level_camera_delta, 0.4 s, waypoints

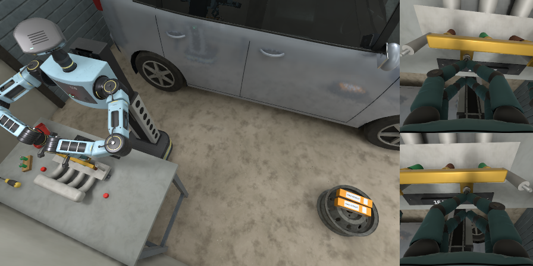R -843 988 467, 7 98 19, -93 0 36, 0, tips 18 -6 132, 19 8 132, -19 7 131, -19 -7 131. L -703 990 414, 6 98 20, -96 0 27, 0, tips 19 7 131, 19 -7 131, -19 -7 131, -19 7 131. Base. Camera 1950, -6 88 47, 100 6 0

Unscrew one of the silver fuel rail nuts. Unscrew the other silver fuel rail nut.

R511500485500628500500t500505498i500493497m500494498r500505498 L512500486500627500500t500484491i500525485m500526485r500475485 B500500500
